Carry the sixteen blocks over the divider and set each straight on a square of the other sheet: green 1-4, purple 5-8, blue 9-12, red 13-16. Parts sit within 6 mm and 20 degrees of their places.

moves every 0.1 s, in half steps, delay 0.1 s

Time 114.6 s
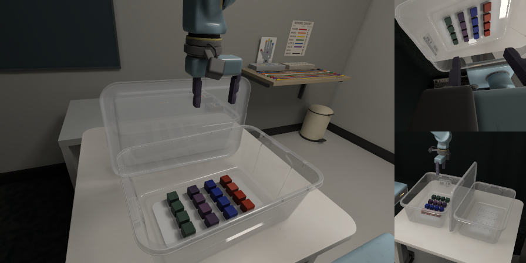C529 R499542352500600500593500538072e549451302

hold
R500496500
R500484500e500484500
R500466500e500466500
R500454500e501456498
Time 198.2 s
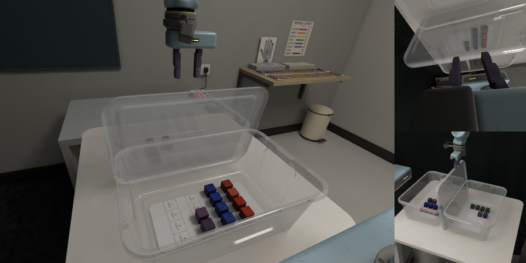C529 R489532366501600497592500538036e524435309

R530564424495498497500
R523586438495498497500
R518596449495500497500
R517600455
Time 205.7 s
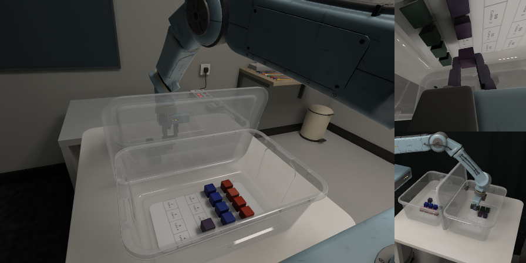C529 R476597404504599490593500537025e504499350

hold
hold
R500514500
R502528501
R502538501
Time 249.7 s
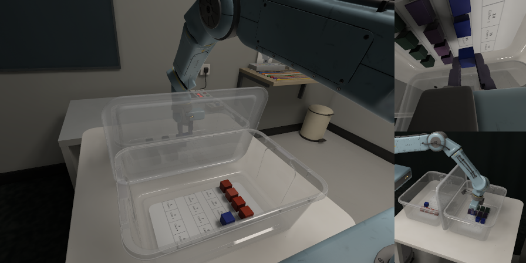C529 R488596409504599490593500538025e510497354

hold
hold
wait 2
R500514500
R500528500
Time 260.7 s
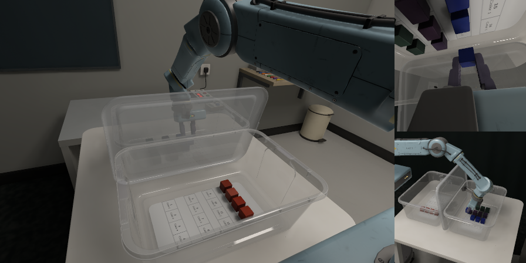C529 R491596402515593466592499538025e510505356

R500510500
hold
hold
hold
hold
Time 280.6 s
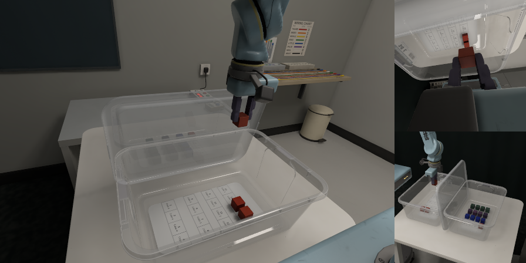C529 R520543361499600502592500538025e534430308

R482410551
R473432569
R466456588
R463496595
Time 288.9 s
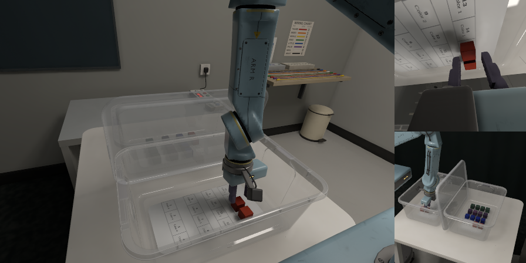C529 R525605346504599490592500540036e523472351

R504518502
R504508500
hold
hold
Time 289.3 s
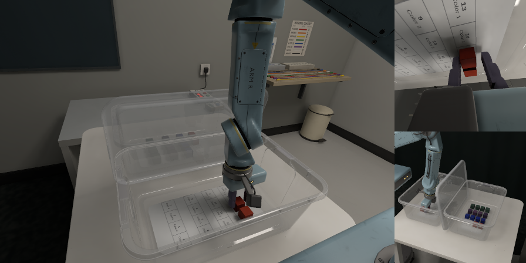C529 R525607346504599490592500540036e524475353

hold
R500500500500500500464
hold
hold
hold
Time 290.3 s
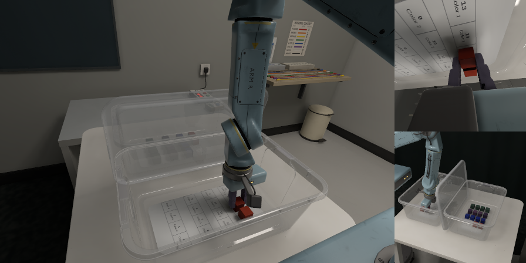C529 R525607346504599490592500540025e524475353

R499476502
R500464500
R499452502
R498432504
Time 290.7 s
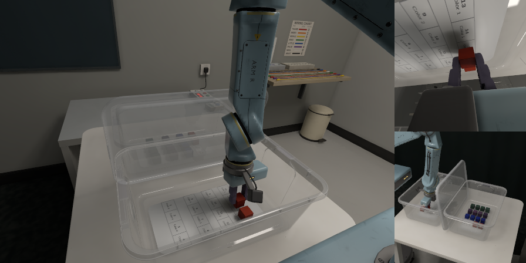C529 R525601346504599490592500540025e524467349

R498412508
R496400513
R492398521e494420412
R490396526e495428413
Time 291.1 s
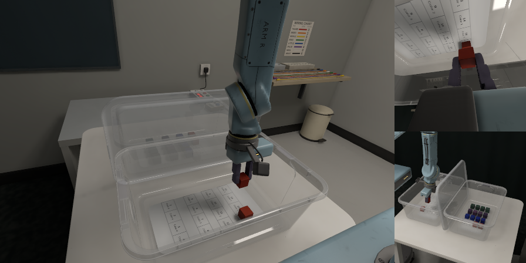C529 R524579349504599491592500540025e524450333

R489394528
R490396531
R491396533
R490396535
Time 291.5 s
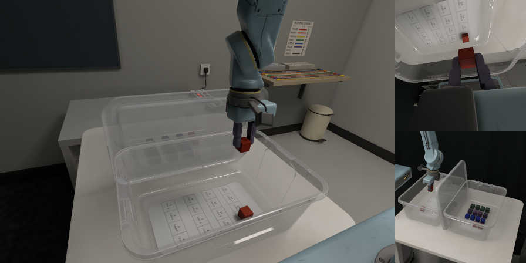C529 R522559354504599490592500540025e528437317

R487402536
R483404545
R481408553
R477422566
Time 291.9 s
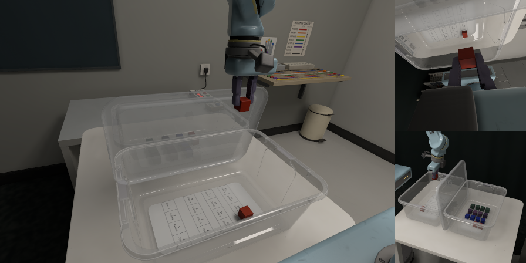C529 R519535364504599490592500540025e533431309

R470440581500502500500
R464478592
R463512595
R465546590
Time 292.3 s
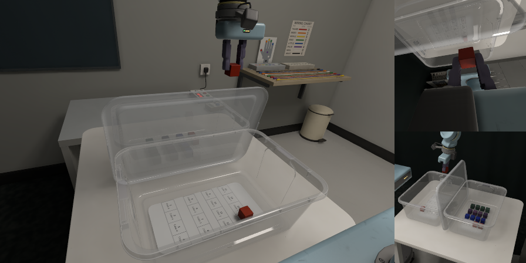C529 R513528380504599490592500539025e529438319

R470566581
R474580572
R478590565e464578565
R480596555502502501500
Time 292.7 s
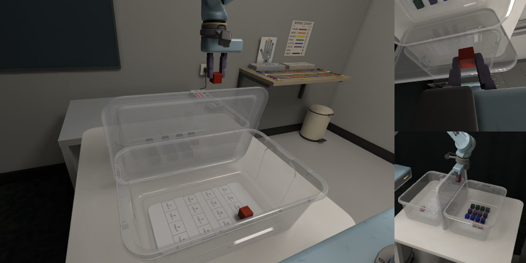C529 R507542396505599490592500539025e521453334

R480600550
R484600546
R484602541
R487606536
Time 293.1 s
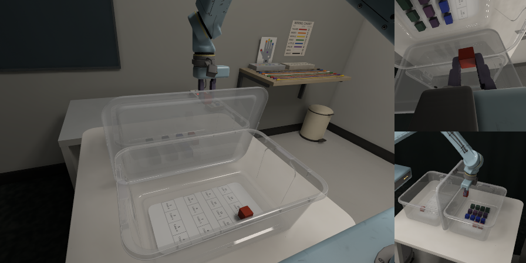C529 R503562407504599490592500538025e517471346

R491606533
R491606527
R494600522
R497582512
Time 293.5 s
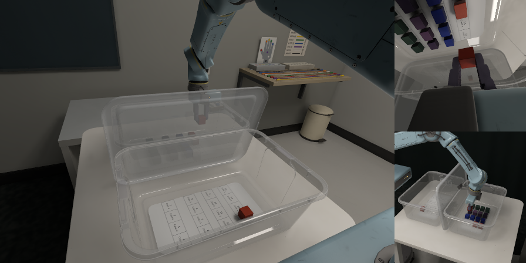C529 R501584413504599490592500538025e515489354

R500564504
R500538500
R500522500
R500510500
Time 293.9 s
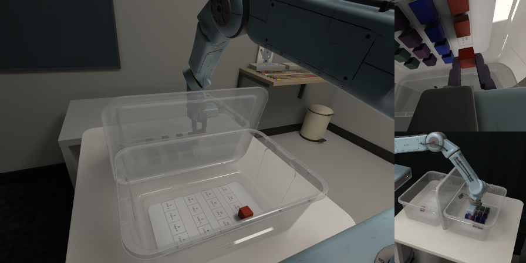C529 R500596414504599491592500538025e515496357

hold
hold
hold
hold
R500514500
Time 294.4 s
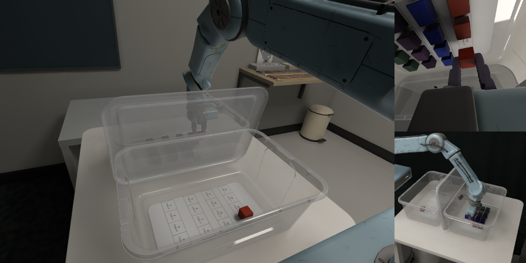C529 R500597414504599491592500538025e515496357

R501528498
R501538498
R501538498500502500500
R501528498
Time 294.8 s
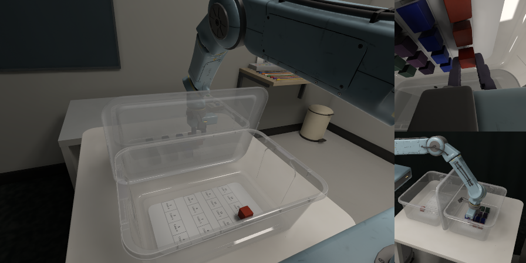C529 R501604414504599490593500538025e514502358

R500516500
R500508500
R500506500500500500511
hold
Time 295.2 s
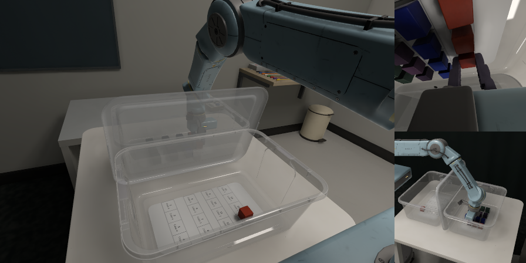C529 R501607414504599490593500538028e514504358

hold
hold
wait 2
R498488499
R496472498
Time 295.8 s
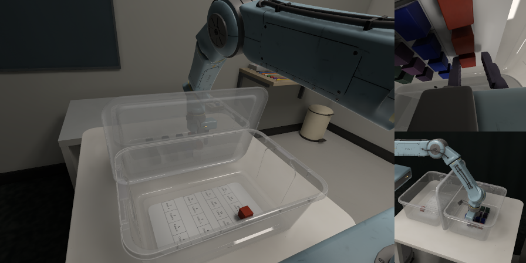C529 R501606414504599490593500537036e514503358

R496450498
R497434496
R502412492e498430477
R505396485e501416471
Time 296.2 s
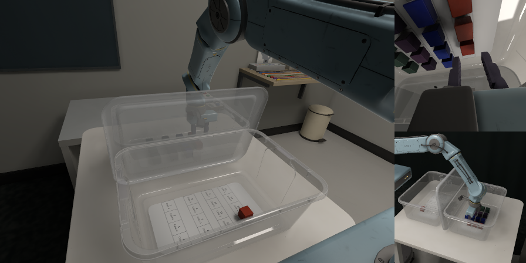C529 R500592413504599491593500538036e514491355

R506390478498500499500e505414467
R508390475496498498500e508416464
R511394468495498497500e510418461
R514394462e514418458
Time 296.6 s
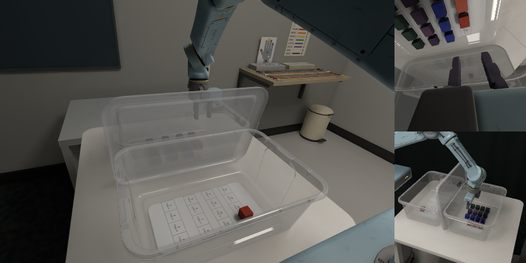C529 R502571408505599489593500538036e516473347

R516398454494500499500e516420452
R518404449493500497500
R522406442493498497500
R526412433495498497500
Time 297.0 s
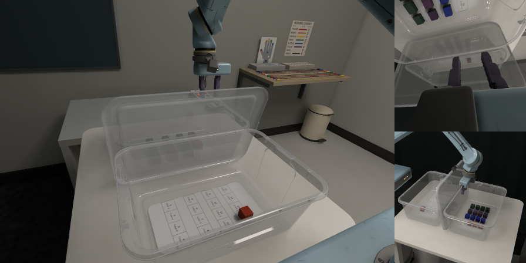C529 R505549398506599486592500538036e520455335

R529422427493498497500
R530432419491498496500
R533458409491498496500
R538488403491500496500
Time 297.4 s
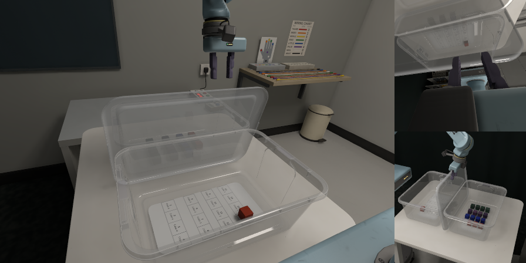C529 R512533381508598481592500539036e526440322

R537524405491500496500
R534554412491498496500
R529574423492498498500
R528582429495498497500
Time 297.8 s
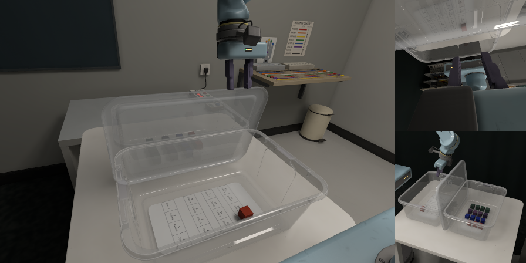C529 R519540361511596475592500540036e528436316

R527586435495500497500e472522516
R523590440495500497500e468530525
R522592440495500497500
R521592443496500498500
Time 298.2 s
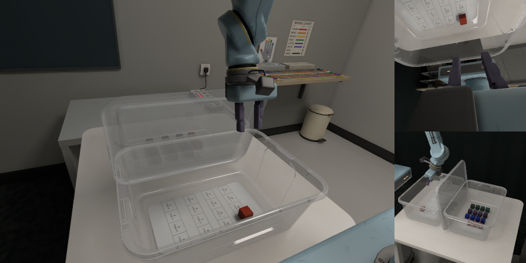C529 R524560347512595472591500540036e523442322

R518596449496498498500
R515598460
R508598479498500499500
R500594496
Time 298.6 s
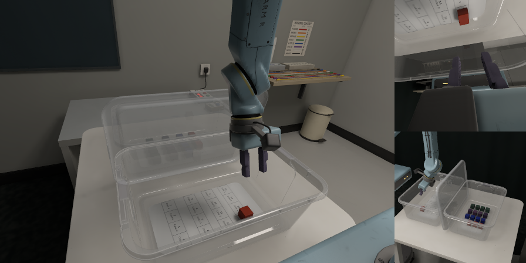C529 R528581338514594469591500541036e517456335

R496578503
R498558504500500500500
R499534502
R499520502
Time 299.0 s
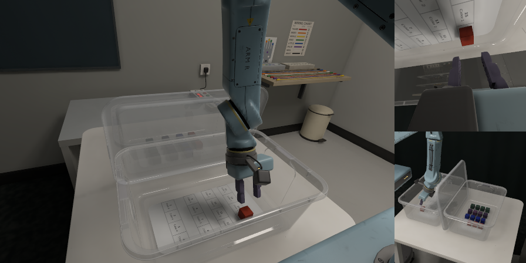C529 R528596338514594468591500541036e515469343

R500508500
hold
R500500500
hold
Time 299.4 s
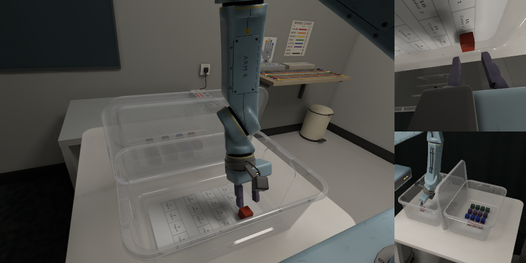C529 R528598338514594469591500541036e515469344

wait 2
R500512500
R500526500
R500534500
R500532500
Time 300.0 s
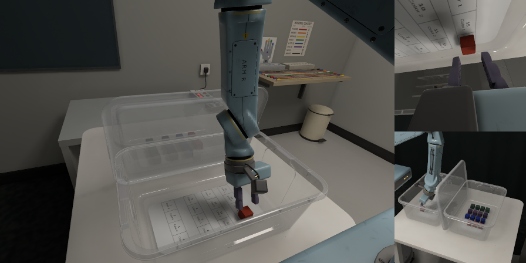C529 R528602338514594469591500541036e515474347

R503526504
R504518502
R502508501
hold
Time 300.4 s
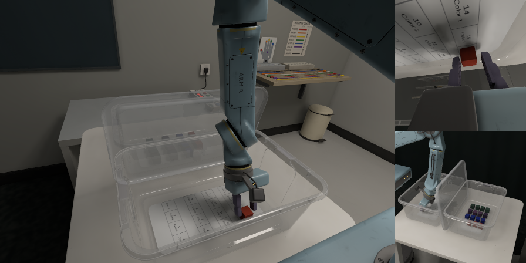C529 R528607338514594469591500541036e515478349

hold
hold
R500500500501498498464
hold
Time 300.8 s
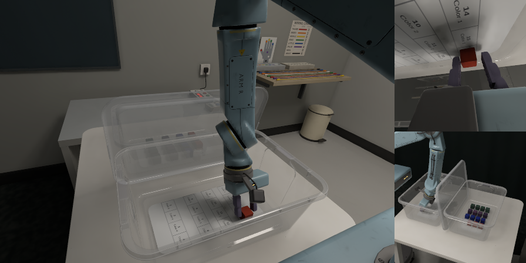C529 R528607338515594469591500542029e514478349

R500500500500500500500
hold
hold
hold
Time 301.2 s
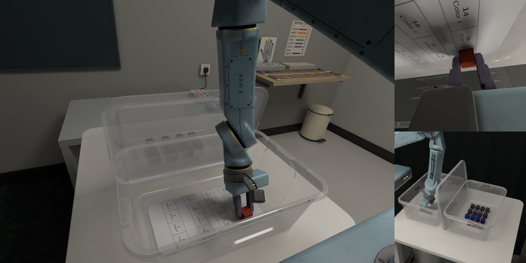C529 R528607338514594469591500542025e514478349

hold
hold
R500490500
R500478500499502502500
R499464497
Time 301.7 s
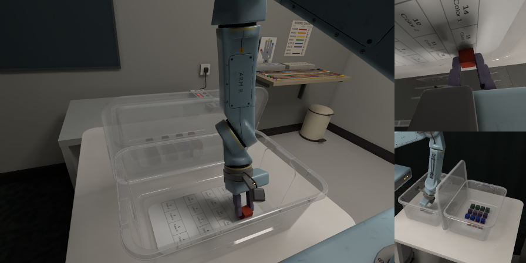C529 R528605338514594469591500541025e515476348

R501450498
R502430496
R503412495
R502400501e507414430
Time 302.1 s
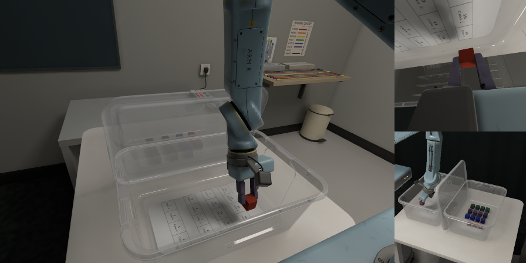C529 R528590338513594469591501541025e517462340

R498396508e512416426
R491398522
R488402539
R483404549
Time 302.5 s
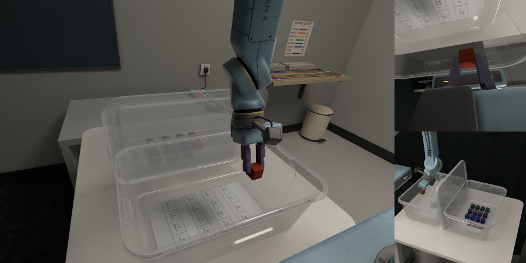C529 R527568342513594469591501541025e521445325

R481404553
R478410554
R478410558
R478412560
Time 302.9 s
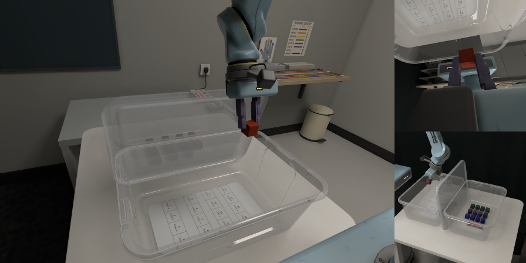C529 R523547354513594469591501541025e527438318

R476416564500502500500
R474422572
R471434577
R465456590
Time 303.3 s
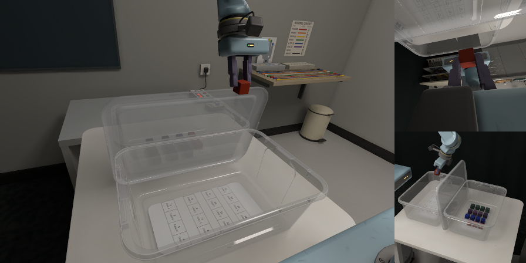C529 R516529371513594469592500540025e529437319

R463484595498502499500e469552559
R464522593
R469558583500502500500
R477584566
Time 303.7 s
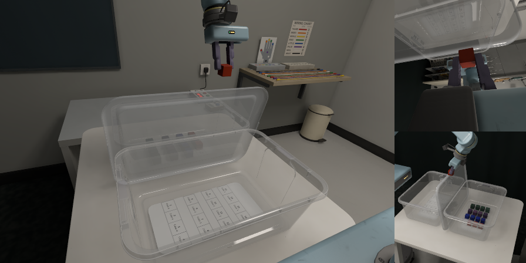C529 R510533387514594468592500539025e522451333

R481596553
R484602543
R488604539
R489610537
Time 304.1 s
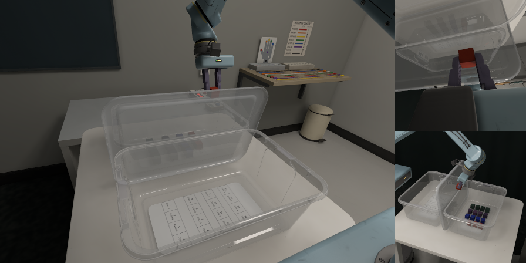C529 R506556398513594468592500539025e518467345

R488608534502502501500
R489608532
R491608529
R492608525
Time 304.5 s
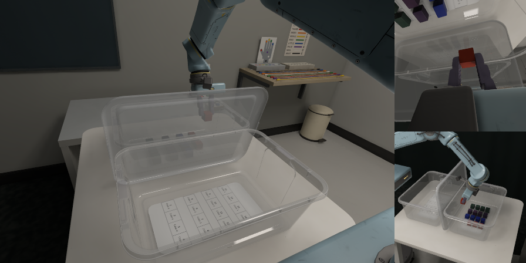C529 R504579405513594468592500538025e516486354

R493600519
R496582509
R498564504e496550509
R501540503e494534504
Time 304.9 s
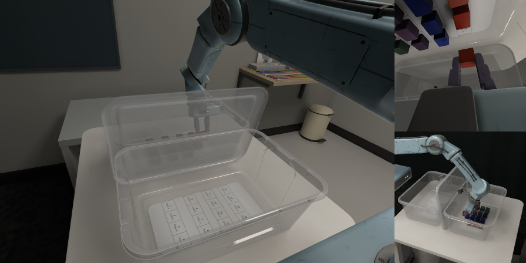C529 R503594407513594468592500538025e515501358

R500522500
hold
R500504500
hold
